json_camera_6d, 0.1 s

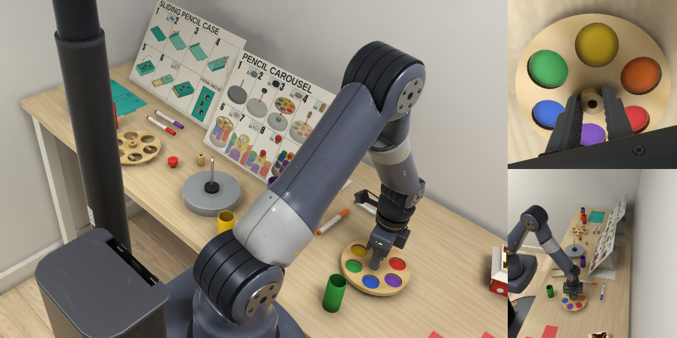R 284 210 1145, -8 78 63, 53 -50 69, 23. Base. Camera 907, 7 -77 -63
{"arm": {"position": [0.284, 0.210, 1.145], "rotation": [-0.845, -0.385, 0.371, 0.530, -0.500, 0.685], "gripper": 0.023}, "base": [0.000, 0.000, 0.000]}

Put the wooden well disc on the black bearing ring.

{"arm": {"position": [0.284, 0.206, 1.143], "rotation": [-0.845, -0.385, 0.372, 0.530, -0.502, 0.684], "gripper": 0.012}, "base": [0.000, 0.000, 0.000]}
